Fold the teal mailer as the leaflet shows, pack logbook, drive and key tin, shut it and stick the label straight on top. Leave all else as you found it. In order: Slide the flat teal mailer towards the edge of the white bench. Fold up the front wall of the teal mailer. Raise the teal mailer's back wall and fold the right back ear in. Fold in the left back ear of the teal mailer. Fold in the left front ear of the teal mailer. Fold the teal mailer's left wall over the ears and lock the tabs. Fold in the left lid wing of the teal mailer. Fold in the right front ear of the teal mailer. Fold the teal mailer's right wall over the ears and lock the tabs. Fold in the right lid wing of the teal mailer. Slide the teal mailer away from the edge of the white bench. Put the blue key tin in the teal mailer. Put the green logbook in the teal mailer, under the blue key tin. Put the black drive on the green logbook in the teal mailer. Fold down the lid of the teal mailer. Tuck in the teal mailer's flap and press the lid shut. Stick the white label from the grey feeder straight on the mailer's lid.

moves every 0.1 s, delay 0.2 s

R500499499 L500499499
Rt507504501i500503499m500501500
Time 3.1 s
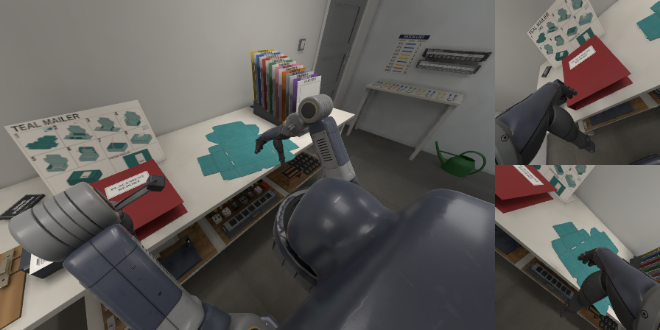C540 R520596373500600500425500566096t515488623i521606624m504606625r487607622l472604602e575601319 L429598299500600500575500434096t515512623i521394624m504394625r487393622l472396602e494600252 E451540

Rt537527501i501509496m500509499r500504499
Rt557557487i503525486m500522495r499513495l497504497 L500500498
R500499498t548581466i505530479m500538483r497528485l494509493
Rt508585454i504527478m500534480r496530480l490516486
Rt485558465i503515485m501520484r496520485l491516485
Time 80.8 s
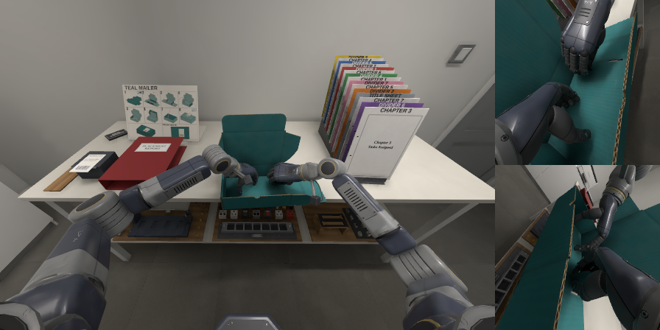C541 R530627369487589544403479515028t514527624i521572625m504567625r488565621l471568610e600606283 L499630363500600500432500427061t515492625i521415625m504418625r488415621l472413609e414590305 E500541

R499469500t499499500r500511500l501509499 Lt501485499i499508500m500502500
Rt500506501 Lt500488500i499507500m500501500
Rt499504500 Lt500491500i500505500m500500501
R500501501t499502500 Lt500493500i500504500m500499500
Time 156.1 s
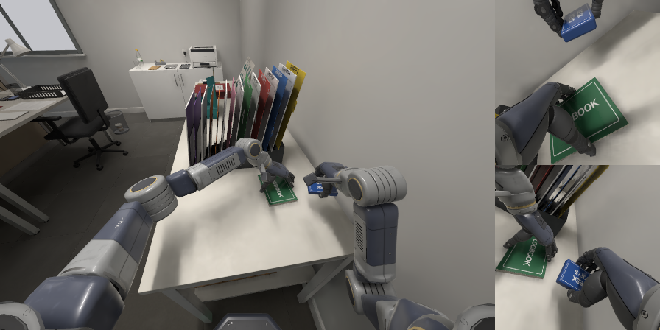C541 R558604340503598521512479597051t513519624i521585626m504584625r487585622l472584610e574628275 L530632363501600500402501479096t515516622i521389622m504390623r487390620l472399604e441585314 E500541

Lr500504501
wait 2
L499489499
L499476499
L500463499
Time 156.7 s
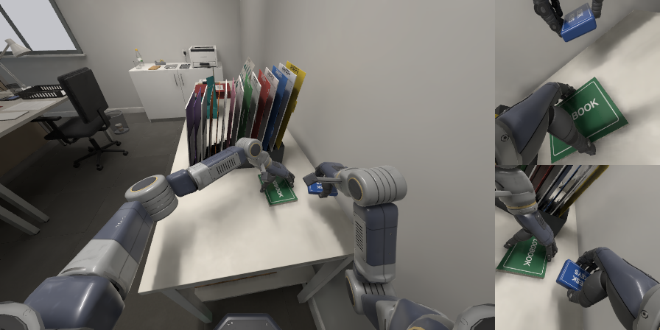C541 R558604340503598521512479597051t514519624i521585626m504584625r487585622l472584610e574628275 L529631363501600500402501479096t515515622i521389622m504390623r488390619l472398603e441585314 E500541

L500456498e501477505
L500449498e503474505
L499450499e504474504
L500468499e504483502
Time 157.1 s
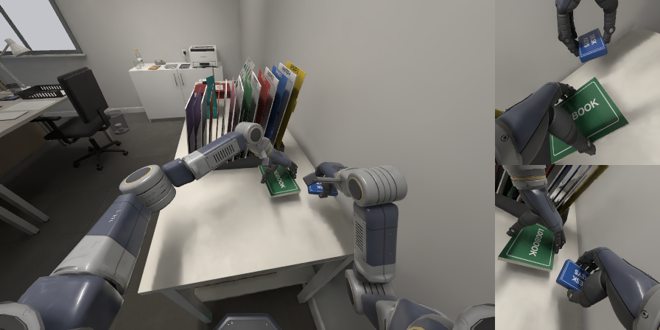C541 R558604340503598521512479597051t514519624i521585626m504584625r487585622l472584610e574628275 L529613363501600501402501479096t515515622i521389622m504390623r488390619l472398603e441576316 E500541

Le503493501
hold
hold
L499498498
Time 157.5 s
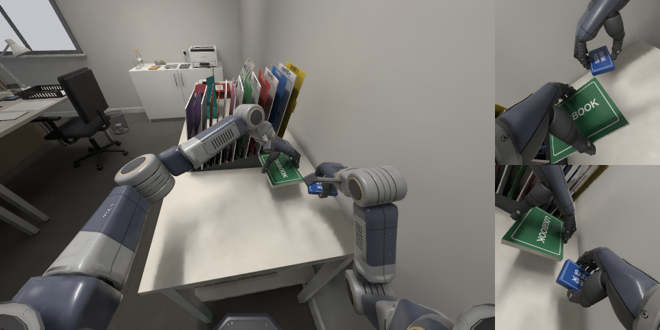C541 R558604340503598521512479597051t514519624i521585626m504584625r487585622l472584610e574628275 L530605363501600500402501479096t515515622i521389622m504390623r488390619l472398603e441571316 E500541

hold
L488499493500496500500
L469500484500490500500
L455499476500485500500
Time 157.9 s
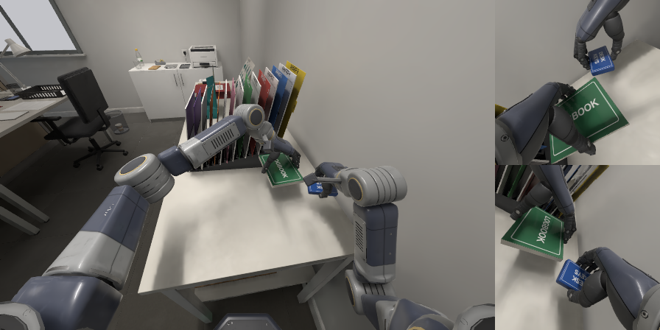C541 R558604340502598521512479597051t514519624i521585626m504584625r487585622l472584610e574628275 L528605361501600500403501476096t515515622i521389622m504390623r488390619l472398603e439571316 E500541

L451498473500484500500t499468505m500510501r501504501e445504484
L452499473500484500500e447499480
L452500474499484500500e452500477
L453500474499484500500e456501474
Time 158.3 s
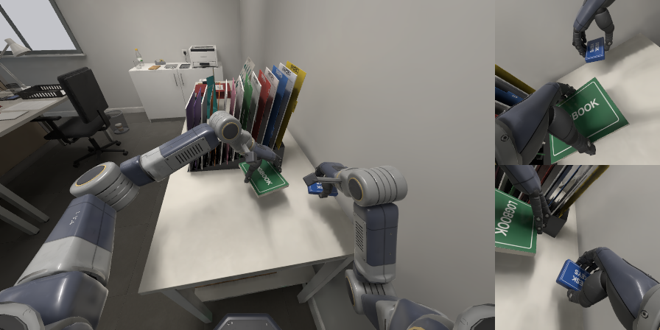C541 R559604340503598521512479597051t514519624i521585626m504584625r487585622l472584610e575628275 L508604351501600501411501454096t515516622i521389622m504390623r488390619l472398603e415573309 E500541

L453500474499484501500e458501471
L452499474499484501500e461502468
L453499475499484501500e464502466
L453499475500484501500e466502462
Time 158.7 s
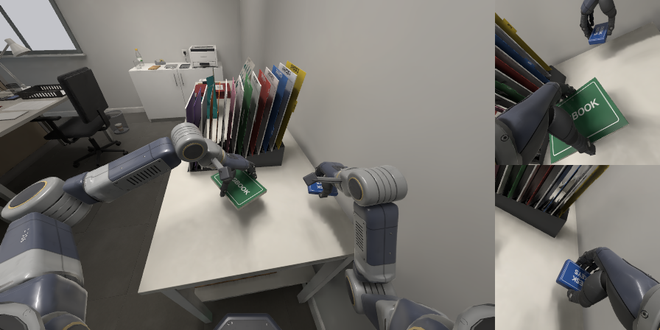C541 R559604340503598521512479597051t514519624i521585626m504584625r487585622l472584610e575628275 L487605340501600501425501434096t515516622i521389622m504390623r488390619l472398603e396574296 E500541

L453499475500485501500e468502458
L464499480499488501500
L483500490
hold
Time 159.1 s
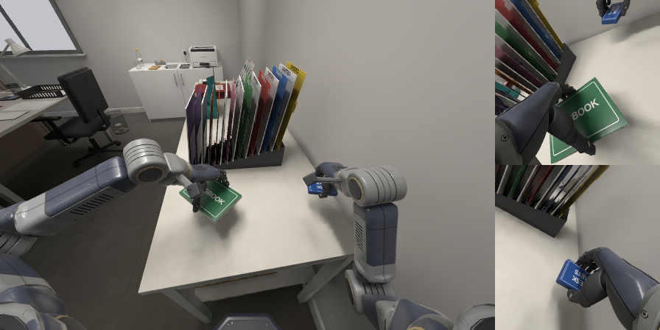C541 R559604340503598521512479597051t514519624i521585626m504584625r487585622l472584610e575628275 L468605330500600501441501419096t515516622i521389622m504390623r488390619l472398603e383575279 E500541

L501499500
L501498500500500500500
R500496498 L500496499
R500490498e503490501 L500490499e500490501
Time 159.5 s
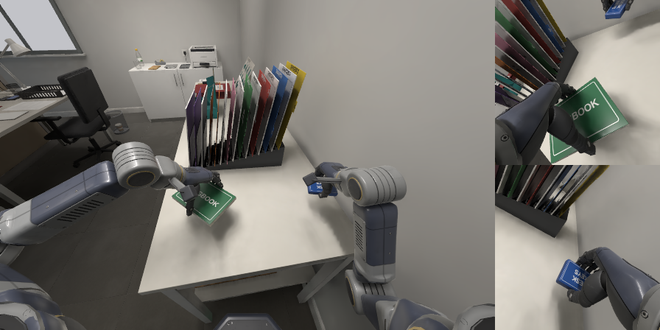C541 R559604340503598520512479597051t514519624i521585626m504584625r487585622l472584610e575628275 L467605330500600500442500418096t515516622i521389622m504390623r488390619l472398603e382575278 E500541

R500482499e503482500 L500482499e500482501
R501477500e501478501 L501477499t500469505i499518505m500510502r500504501e501478501
R500478499e500478501 L501477498e501479501
R500481499e499481498 L500481499e500480500
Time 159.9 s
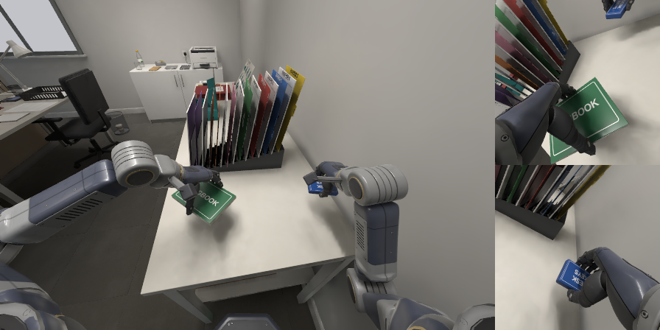C541 R559603340503598521512479597051t514519624i521585626m504584625r487585622l472584610e576627276 L467604330500600500442500418096t515516622i521389622m504390623r488390619l472398603e382575279 E500541

R500488499e499488497 L500488499e500488500
Le500496500
hold
hold
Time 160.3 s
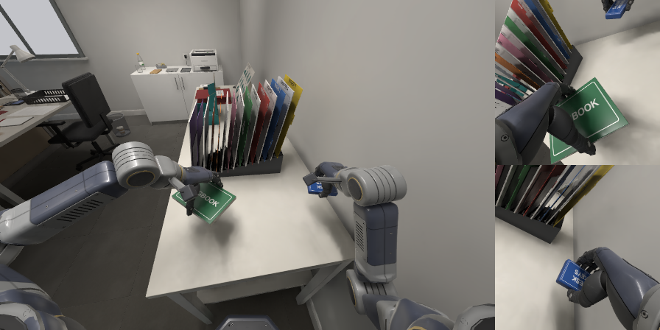C541 R559604340503598521512479597051t514519624i521585626m504584625r487585622l472584610e575628275 L467605330500600500442500418096t515516622i521389622m504390623r488390619l472398603e382575278 E500541

hold
hold
B499504497
B495516490
B492531481
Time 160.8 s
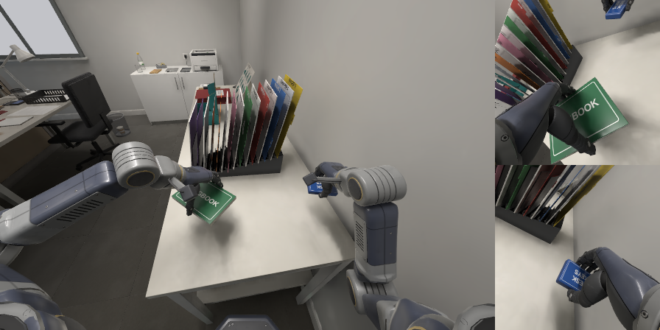C541 R558604340503598521512479597051t514519624i521585626m504584625r487585622l472584610e575628275 L467605330500600500442500418096t515516622i521389622m504390623r488390619l472398603e382575278 E500541

B490539476
Lt499470505 B490536478
B493524486
hold
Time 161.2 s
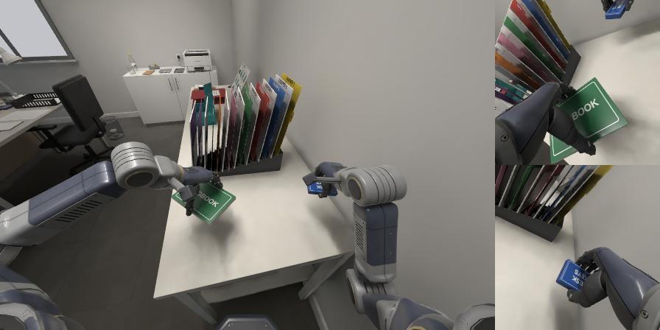C541 R558604340503598521512479597051t514519624i521585626m504584625r487585622l472584610e574628274 L467605330500600500442500418096t515516622i521389622m504390623r488390619l472398603e381575278 E500541

B500500499
B500499499
Rt498522495m502484497 B500501498
B499503498
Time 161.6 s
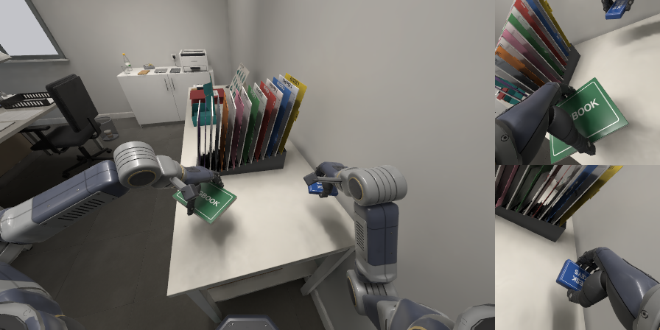C541 R559605340502598520512480597051t514519624i521585626m504584625r487585622l472584610e575628274 L468605330500600500442500419096t515516622i521389622m504390623r488390619l472398603e382575279 E500541

B499505498
B498506497
B498506496
B498507496
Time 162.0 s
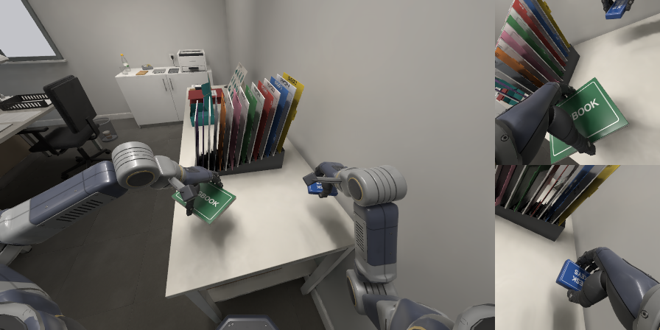C541 R559604340503598521512479597051t513519624i521585626m505584625r487585622l472584610e575628275 L467605330500600500442500418096t515516622i521389622m504390623r488390619l472398603e382575279 E500541

B498507496
B498508495
B498508494
B498509494
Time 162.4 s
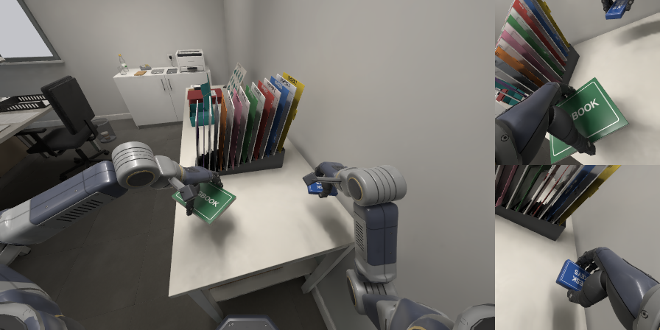C541 R559604340503598521512479597051t513518624i521585626m505584625r487585622l472584610e575628275 L467605330500600500442500418096t515516622i521389622m504390623r488390619l472398603e382575278 E500541

Lt499471505r500505502 B497509495
B497510494
B497510494
B497510494
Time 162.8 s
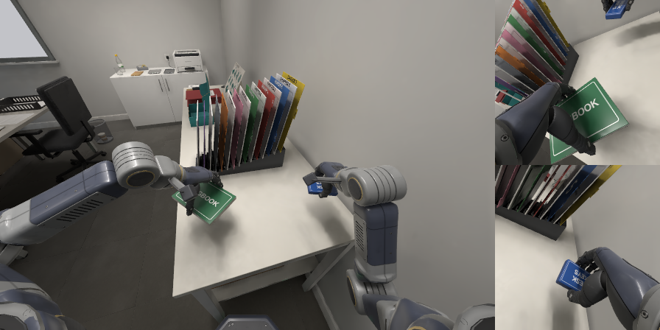C541 R559604340503598520512479597051t513518624i521585626m505584625r487585622l472584610e575628274 L467605330500600500442500418096t515516622i521389622m504390623r488390620l472398603e382575278 E500541

R500500499t500522495m500485497 Lr500506502 B497510494
B497510493
B497510493
B498510494
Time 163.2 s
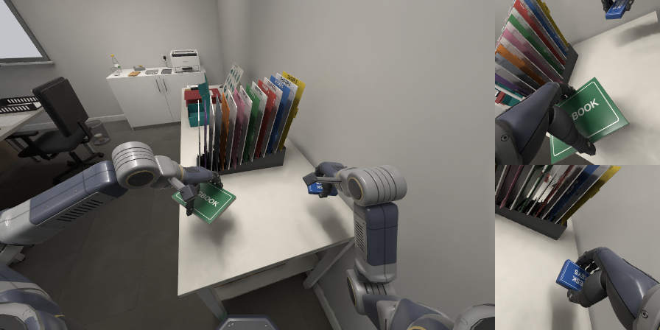C541 R558604340503598521512479597051t513518624i521585626m505584625r487585622l472584610e575628274 L467605330500600500442500418096t515516622i521389622m504390624r487390620l472398603e382575279 E500541

B498510494
B497510494
B497510494
B498509494
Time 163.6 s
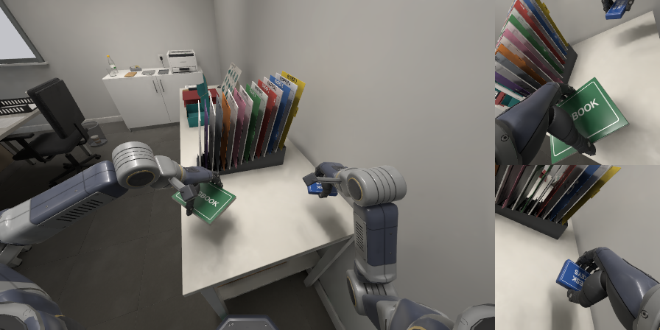C541 R559604340503598521512479597051t513518624i521585626m504584625r487585622l472584610e575628274 L467605330500600500442500418096t515516621i521389622m504390624r487390620l472398603e382575278 E500541

B498508495
B497508495
B498507496
B498506496
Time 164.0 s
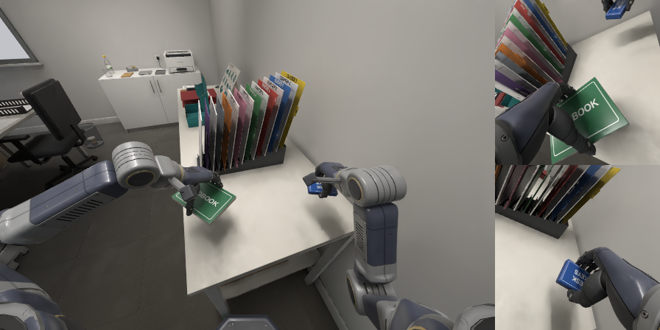C541 R559604340503598521512479597051t513518624i521585626m504584625r487585622l472584610e575628274 L467605330500600500442500418096t515516621i521390622m504390624r487390620l472398603e382575278 E500541

B498506496
B498506496
Lt498471505i500517505m501510502r501506502 B499504497
B499503498
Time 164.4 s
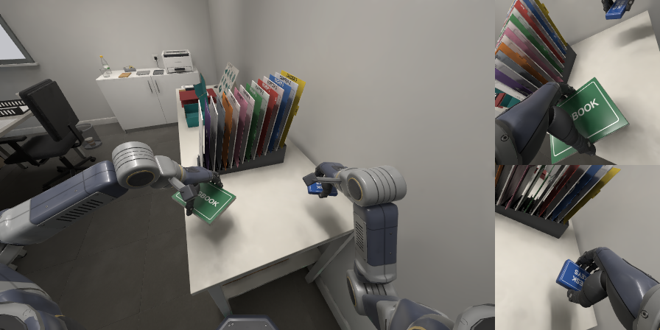C541 R558604340503598521512479597051t513518624i521585626m504584625r487585622l472584610e575628275 L467605330500600500442500418096t515516621i521390622m504390624r487391620l472398603e382575278 E500541

B500503499
L501499499
hold
B502496503
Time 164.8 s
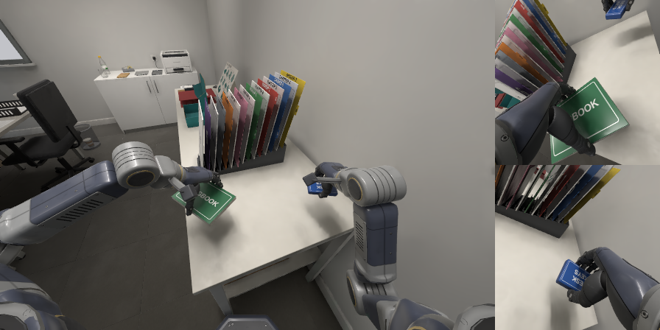C541 R558604340503598521512479597051t513518624i521585626m504584625r487585622l472584610e575628275 L467605330500600500442500418096t514517621i521390622m505391624r488391620l472398603e382575278 E500541

B504491506
B504491505
hold
hold
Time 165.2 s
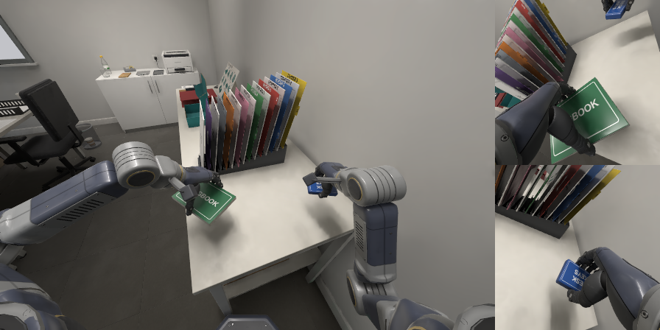C541 R559604340503598521512479597051t513518624i521585626m504584625r487585622l472584610e576628276 L467605330500600500442500418096t514517621i521390622m505391624r488391620l472398603e383575279 E500541

hold
hold
hold
Lt500470506i499516505r500506502
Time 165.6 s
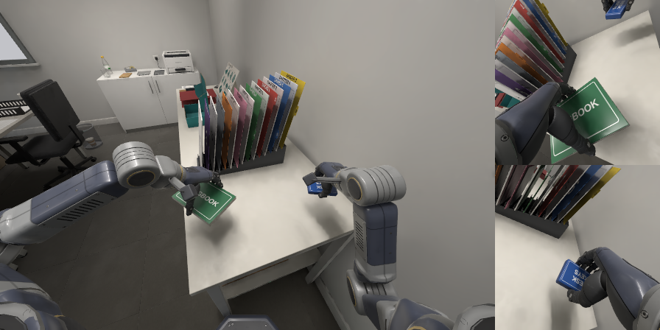C541 R559604340503598521512479597051t513518624i521585626m504584625r487585622l472584610e576628275 L467605330500600500442500418096t514517621i521390622m505391624r488391620l472398603e383575279 E500541

hold
hold
hold
hold
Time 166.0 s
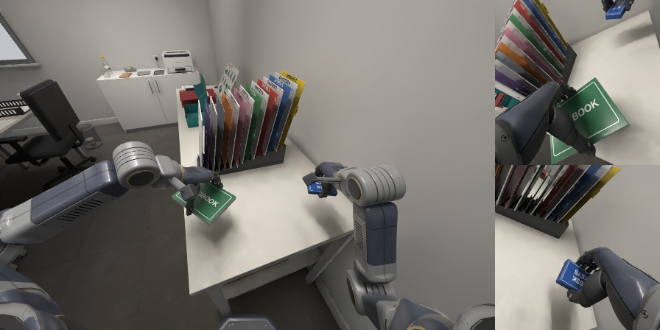C541 R558604340503598521512479597051t513518624i521585626m504584625r487585622l472584610e575628275 L467605330500600500442500418096t515517621i521390622m505391624r488391621l472398603e382575279 E500541

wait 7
Lt501469505m499509501 E504496
E520478
E543451
E560432
E558434
Lt498470505m500510501r501507502 E539455
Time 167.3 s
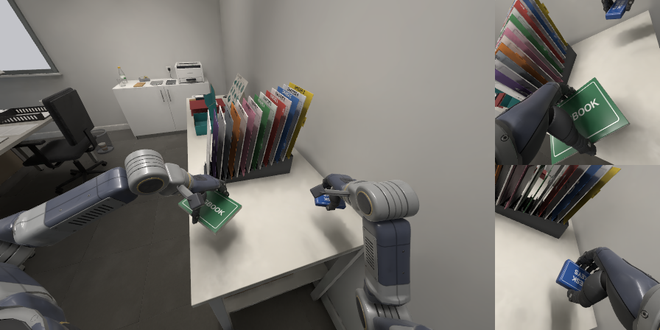C534 R570607333505598520522479595051t513518624i521585626m504584625r487585622l472584610e580630266 L478608332500600500434500425096t516516621i520389622m504391624r487391621l472398603e388578290 E506534

hold
hold
Lt497470505m501510501r501506502
hold
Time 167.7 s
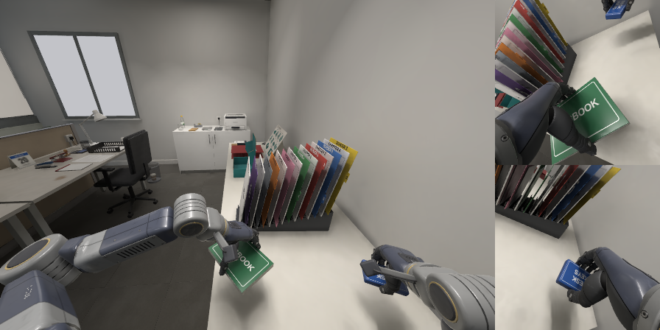C523 R586611319508598519538479590051t513518624i521585626m504584625r487585622l472584610e585634252 L496612334500600500422500437096t516516621i520389622m504391624r487391621l472398603e400582307 E516523

hold
hold
B499501499
B496505496
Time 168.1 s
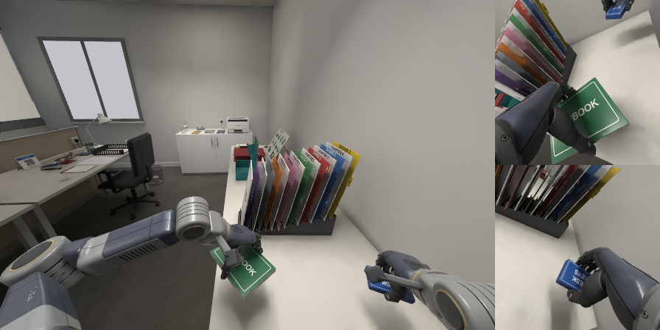C523 R587611319508598519538479590051t513518624i521585626m504584625r487585622l472584610e585635251 L496612334500600500422500437096t515516621i521389622m504391624r488391621l472398603e400582308 E516523

B491512490
B483520483
B476527476
B471534470
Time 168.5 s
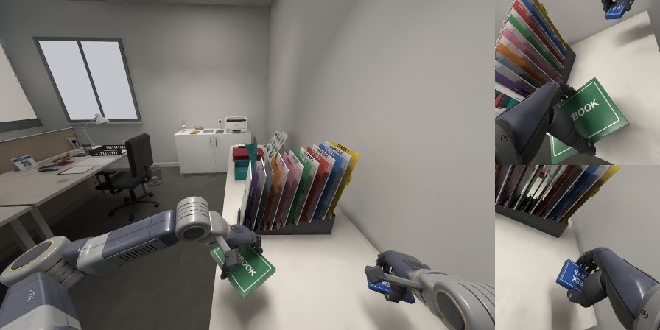C523 R586612318508598519538480590051t513519624i521585626m504584625r487585622l472584610e582634249 L495612333500600500422500437096t515516621i521389622m504391624r488391621l472398603e398582306 E516523

B468540465
B465545460
B463549457
B461552455
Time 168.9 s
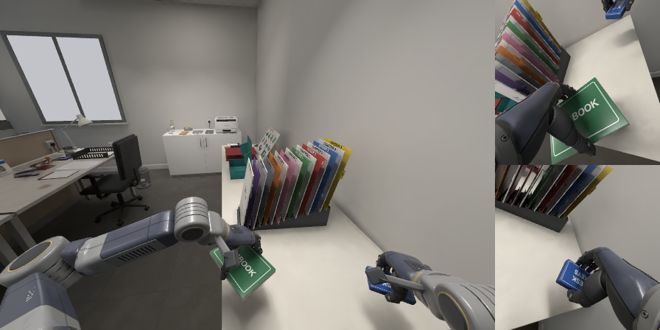C523 R586611318508598519538479590051t513519624i521585626m504584625r487585622l472584610e582635248 L496612333500600500422500437096t515516621i521389622m504391624r488391621l472398603e398582308 E516523

B461554454
B461554454
Lt497470505i500516505r501507502 B462553455
B463551457
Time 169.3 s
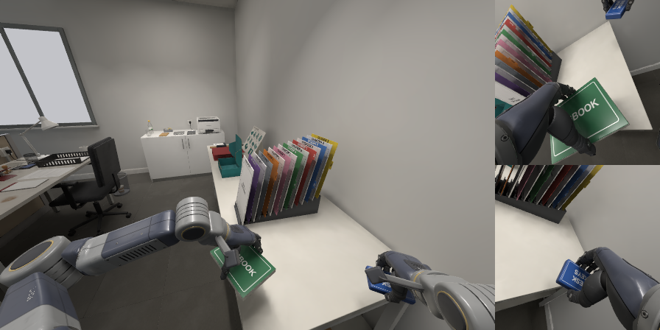C523 R586611318508598519538479590051t513518624i521585626m504584625r487585622l472584610e582635248 L496612333500600500422500437096t515516621i521389622m504391624r488391621l472398603e398582308 E516523

B466547460
B469542464
B473536469
B477529474
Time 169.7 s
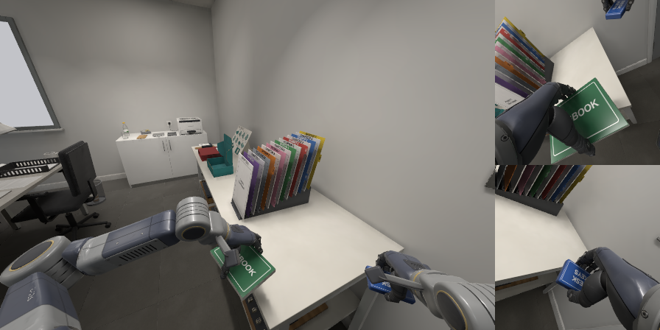C523 R587611318508598519538479590051t513518624i521585626m504584625r487585622l472584610e583635249 L496612334500600500422500437096t514516621i521390622m504391624r488391621l472398603e399582308 E516523

B483522480
Lt499469506 B489515487
B495507495
B500503499
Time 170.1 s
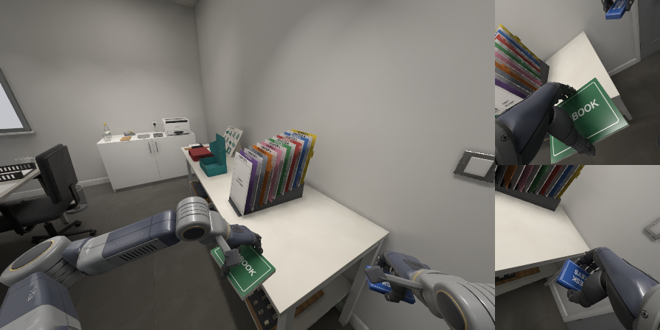C523 R587611319508598519538479590051t513518624i521585626m504584625r487585622l472584610e585635251 L496612334500600500422500437096t514516621i521390622m504391624r488391621l472398603e401582308 E516523

B503506498
Lt500469506m500510502r500506502 B504512496
B505519494
B507525493
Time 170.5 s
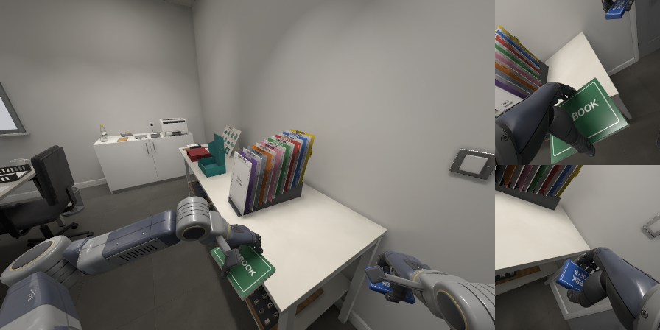C523 R586611318508598519538479590051t513519624i521585626m504584625r487585622l472584610e583635251 L496612334500600500422500437096t514517621i521390622m504391624r488391621l472398603e398582308 E516523

B508530491
B510535489
Lt501469506 B512540488
B514544487
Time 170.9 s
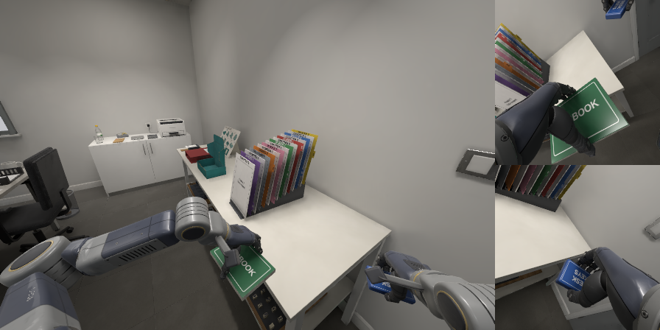C523 R586611318508598519538479590051t513519624i521585626m504584625r487585622l472584610e583635252 L496612334500600500422500437096t514517621i521390622m504391624r488391621l472398603e399582309 E516523

B515548485
B516553484
B517556483
B518559482
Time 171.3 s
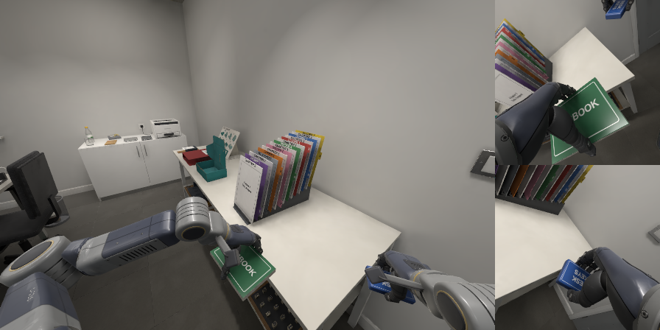C523 R586611318508598519538479590051t513519624i521585626m504584625r487585622l472584610e582635252 L496612334500600500422500437096t515517621i521390622m504391624r488391621l472398603e398582310 E516523

B519562481
B519565480
B520566480
B521568479
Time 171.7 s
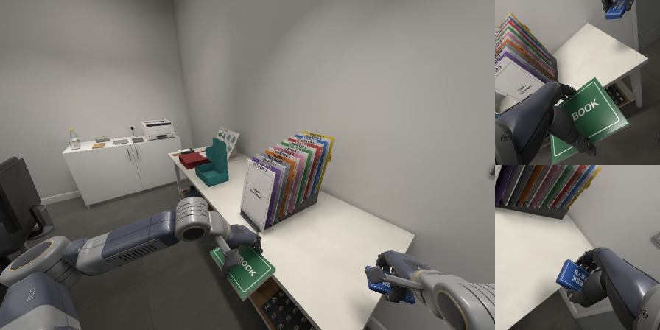C523 R586611318508598519538479590051t513519624i521585626m504584625r487585622l472584610e582635252 L496612333500600500422500437096t515517621i521390622m504391624r488391621l472398603e397582310 E516523

B522569479
B521570479
B521569479
B521569479
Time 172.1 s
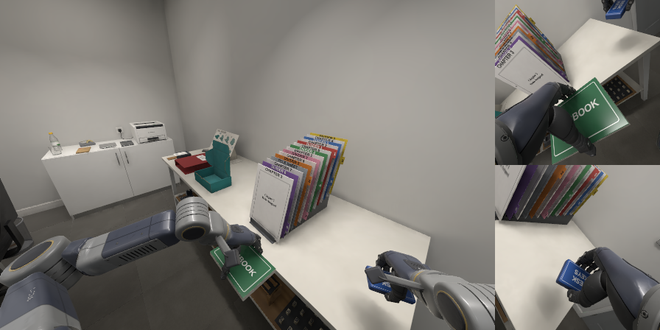C523 R587611318508598519538479590051t513519624i521585626m504584625r487585622l472584610e582635252 L496612333500600500422500437096t515517621i521390622m504391624r488391621l472398603e397582310 E516523

B521568479
B521567479
B520565480
B519562481
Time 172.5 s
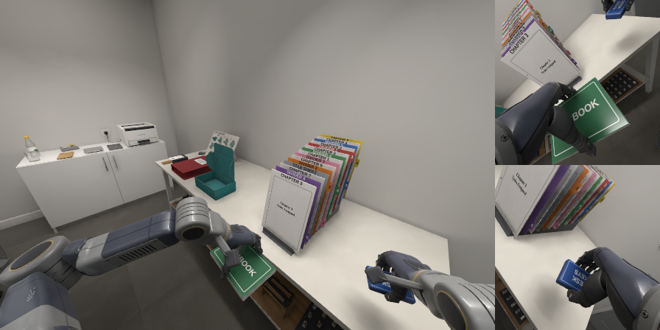C523 R587611318508598519538479590051t513519624i521585626m504584625r487585622l472584610e582635252 L496612333500600500422500437096t515517621i521390622m504391624r488391621l472398603e398582310 E516523

B518559482
Lt499468505r501505501 B517557483
B516553484
B515549485
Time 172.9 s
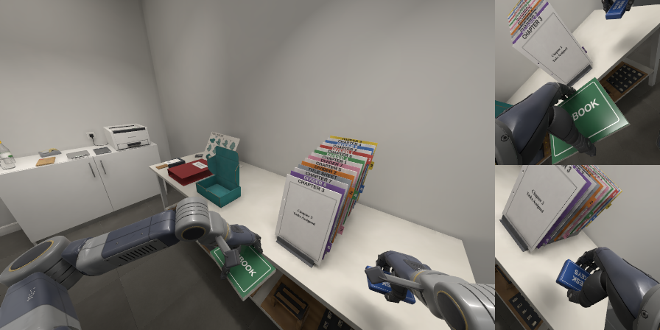C523 R587611318508598519538479590051t513519624i521585626m504584625r487585622l472584610e583635252 L496612333500600500422500437096t515517621i521390622m504391624r488391621l472398603e398582309 E516523

B514545486
B512541488
B510535489
B509530491
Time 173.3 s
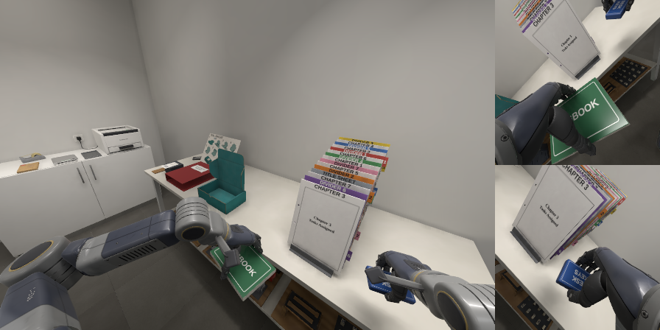C523 R587611318508598519538479590051t513519624i521585626m504584625r487585622l472584610e583635251 L496612333500600500422500437096t515516621i521389622m504391624r488391621l472398603e399582308 E516523

B508525492
B506519494
Rt501523494r500496499 B504514496
B502508498
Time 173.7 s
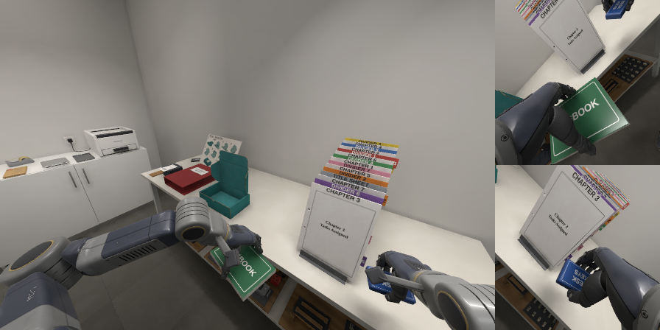C523 R587611318508598519538479590051t513519624i521585626m504584625r487585622l472584610e585635251 L496612333500600500422500437096t515516621i521389622m504391624r488391621l472398603e400582308 E516523

B501504499
B501504498
B502509497
B504515495
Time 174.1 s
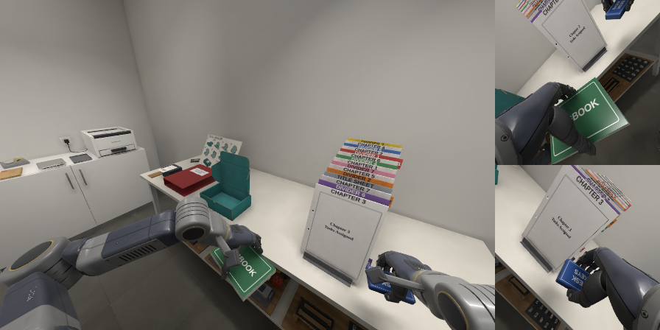C523 R587611318508598519538479590051t515519624i521585626m504584625r487585621l472584610e585635251 L496612333500600500422500437096t515516621i521389622m504391624r488391621l472398603e400582307 E516523

Rt499522495 B506522493
B508528491
B510533489
B512537487
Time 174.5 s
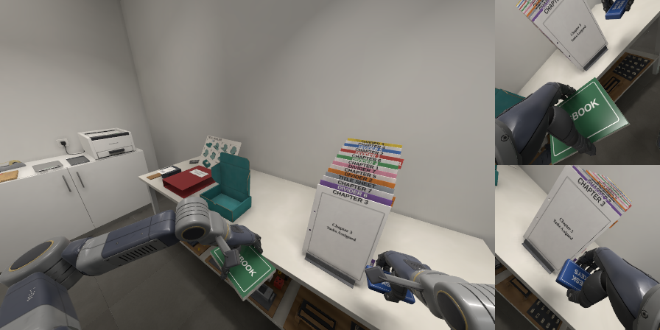C523 R586611318508598519538479590051t515519624i521585626m504584625r487585621l472584610e583635252 L496612334500600500422500437096t515516621i521389622m504391624r488391621l472398603e398582309 E516523

B513542485
Lt498468505i500517505m500511501r500504501 B514547484
B515551483
Rt498522494m501485496r501495499 B516555482
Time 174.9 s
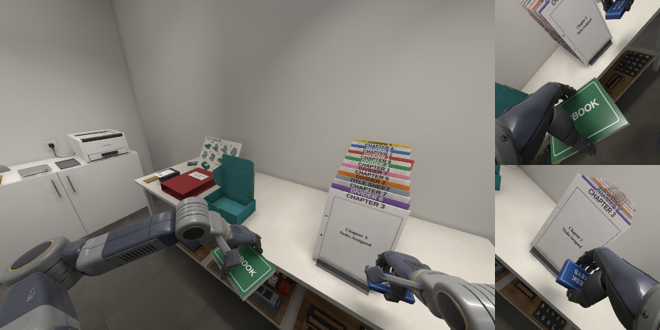C523 R586611318508598519538479590051t515519624i521585626m504584625r487585621l472584610e582635252 L496612334500600500422500437096t515516621i521389622m504391624r488391621l472398603e398582310 E516523

B517558480
B519561479
B520564478
B520566478
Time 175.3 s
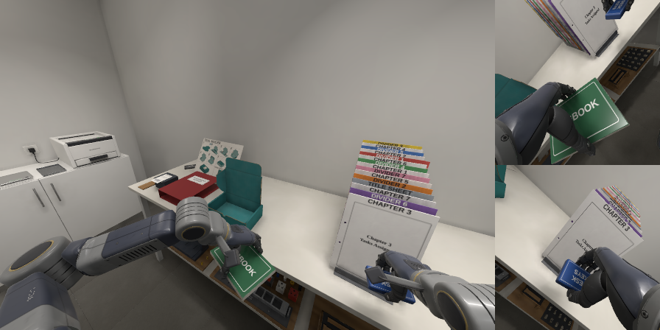C523 R586611318508598519538479590051t514518624i521585626m505584625r488584621l472584610e582635252 L496612334500600500422500437096t514516621i521390622m504391624r488390621l472398603e398582310 E516523

B520567477
B521569477
B521570477
B521569476
